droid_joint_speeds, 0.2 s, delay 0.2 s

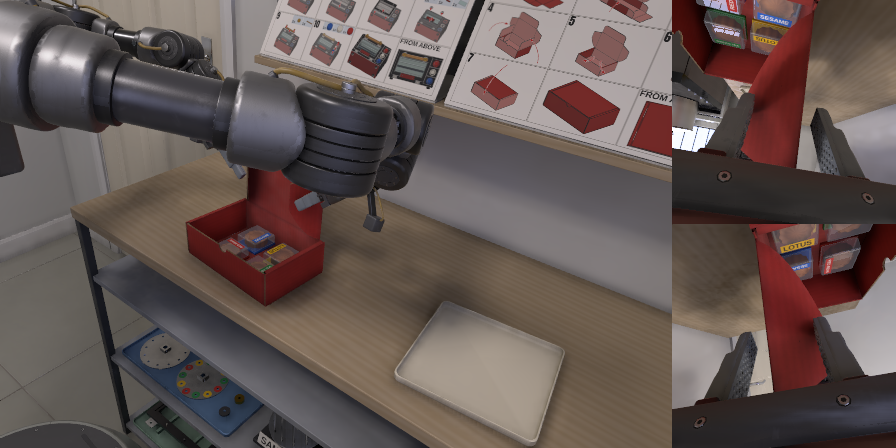R joints 75 55 -88 79 -55 39 30, 548 -310 959, 0 76 -65, -100 0 0, 52. L joints 70 8 -82 76 -45 4 60, 550 -136 960, -1 -77 -64, 100 -1 0, 52. Torso joints 795. Base. Camera -77 -866 1417, 67 53 -52, 65 -75 7

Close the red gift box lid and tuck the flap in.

[0.04, 0.09, -0.08, -0.10, -0.09, 0.14, -0.19, 0.53, -0.05, 0.22, 0.04, 0.27, -0.03, -0.04, 0.01, 0.53, 0.000, 0.000, 0.000, 0.00]
